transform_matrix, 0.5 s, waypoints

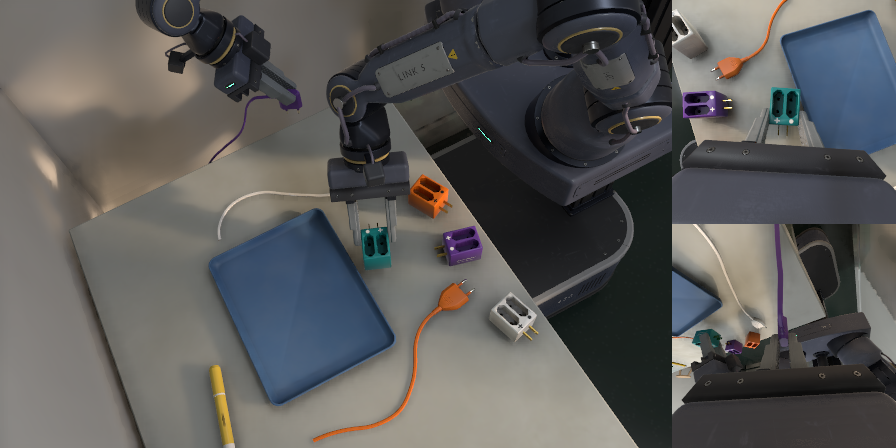R 474 -64 142, -50 27 -82, -47 -88 0, 12. L 458 181 62, 20 46 -86, 92 -40 0, 39. Camera 636 601 955, -13 -46 -88, -89 45 -10
right matrix: 0.725 -0.470 -0.504 0.474 -0.385 -0.882 0.271 -0.064 -0.572 -0.002 -0.820 0.142; gripper: 0.012
left matrix: 0.344 0.917 0.202 0.458 0.792 -0.399 0.462 0.181 0.504 0.001 -0.864 0.062; gripper: 0.039

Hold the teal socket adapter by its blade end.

right matrix: 0.725 -0.471 -0.503 0.474 -0.381 -0.882 0.276 -0.064 -0.574 -0.008 -0.819 0.142; gripper: 0.000
left matrix: 0.733 0.529 0.428 0.439 0.457 -0.849 0.265 0.101 0.503 0.001 -0.864 0.098; gripper: 0.029
